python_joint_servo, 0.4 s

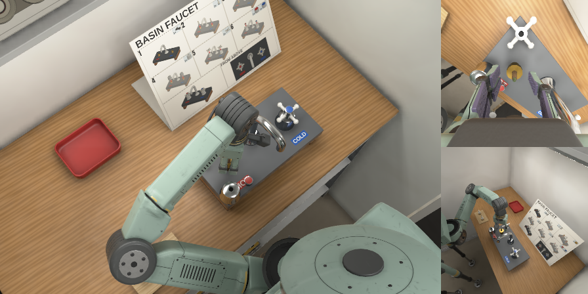R joints -52 108 56 124 55 106 53, 531 -88 135, 0 0 -100, 71 -71 0, 55. Torso joints 579. Base. Camera 222 269 1328, 27 -28 -92, -64 -77 5
arm.servo_j([-0.904, 1.881, 0.985, 2.165, 0.966, 1.843, 0.918])
arm.gripper.move(0.055)
torso.move(0.579)
base.move(0.000, 0.000, 0.000)

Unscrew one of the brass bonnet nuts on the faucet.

arm.servo_j([-0.922, 1.865, 1.030, 2.210, 0.998, 1.797, 1.058])
